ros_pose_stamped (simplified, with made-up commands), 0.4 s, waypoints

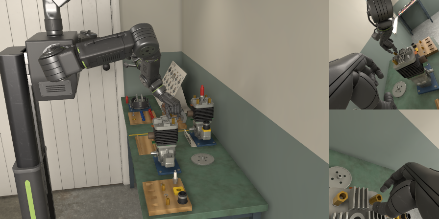R 514 -28 242, 3 -2 -100, 83 -55 4, 11, tips 12 22 105, 13 56 106, 6 36 62, -8 34 55, -19 34 48. L 447 228 313, 12 -29 -95, -35 88 -31, 18, tips 14 -18 90, 14 -60 91, 5 -36 62, -8 -34 55, -18 -32 50. Base. Camera 230 -1392 776, 17 93 -34, 98 -18 -2
right_pose: {position: {x: 0.5140, y: -0.0282, z: 0.2416}, orientation: {x: 0.880, y: 0.474, z: 0.010, w: 0.017}}
right_gripper: {position: 0.0114}
right_thumb: {thumb_x: 0.0120, thumb_y: 0.0222, thumb_z: 0.1048}
right_index: {index_x: 0.0129, index_y: 0.0565, index_z: 0.1055}
right_middle: {middle_x: 0.0055, middle_y: 0.0359, middle_z: 0.0619}
right_ring: {ring_x: -0.0085, ring_y: 0.0341, ring_z: 0.0546}
right_little: {little_x: -0.0186, little_y: 0.0335, little_z: 0.0482}
left_pose: {position: {x: 0.4473, y: 0.2281, z: 0.3133}, orientation: {x: -0.186, y: 0.970, z: -0.154, w: 0.031}}
left_gripper: {position: 0.0179}
left_thumb: {thumb_x: 0.0138, thumb_y: -0.0179, thumb_z: 0.0903}
left_index: {index_x: 0.0140, index_y: -0.0604, index_z: 0.0915}
left_middle: {middle_x: 0.0052, middle_y: -0.0365, middle_z: 0.0621}
left_ring: {ring_x: -0.0084, ring_y: -0.0341, ring_z: 0.0553}
left_little: {little_x: -0.0182, little_y: -0.0325, little_z: 0.0498}
base: {forward: 0.0000, left: 0.0000, turn_left: 0.000}

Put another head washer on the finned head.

right_pose: {position: {x: 0.5136, y: -0.0291, z: 0.2556}, orientation: {x: 0.878, y: 0.478, z: 0.010, w: 0.017}}
right_thumb: {thumb_x: 0.0122, thumb_y: 0.0222, thumb_z: 0.1048}
right_middle: {middle_x: 0.0055, middle_y: 0.0369, middle_z: 0.0626}
right_ring: {ring_x: -0.0085, ring_y: 0.0342, ring_z: 0.0557}
right_little: {little_x: -0.0175, little_y: 0.0334, little_z: 0.0496}
left_pose: {position: {x: 0.4469, y: 0.2279, z: 0.3135}, orientation: {x: -0.186, y: 0.970, z: -0.153, w: 0.031}}
left_gripper: {position: 0.0183}
left_thumb: {thumb_x: 0.0138, thumb_y: -0.0178, thumb_z: 0.0903}
left_index: {index_x: 0.0141, index_y: -0.0601, index_z: 0.0914}
left_middle: {middle_x: 0.0052, middle_y: -0.0365, middle_z: 0.0617}
left_ring: {ring_x: -0.0084, ring_y: -0.0342, ring_z: 0.0553}
left_little: {little_x: -0.0174, little_y: -0.0327, little_z: 0.0501}
